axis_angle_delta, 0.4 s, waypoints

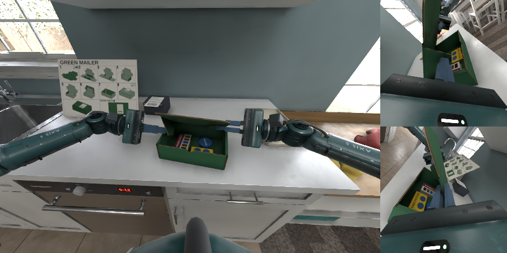R 454 -79 1054, 24 97 -8, 64 -10 77, 7. L 457 112 1025, 5 -98 -17, -63 10 -77, 0. Base. Head 2 37. Camera 116 4 1301, 80 3 -60, 4 -100 0

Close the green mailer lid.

right position: -0.6 0.2 -0.7; rotation: -0.09 -0.99 0.12 4.3; gripper: 0.0
left position: -0.3 0.0 -0.9; rotation: -0.05 -1.00 0.03 4.2; gripper: 0.0
head: -0.1 0.0
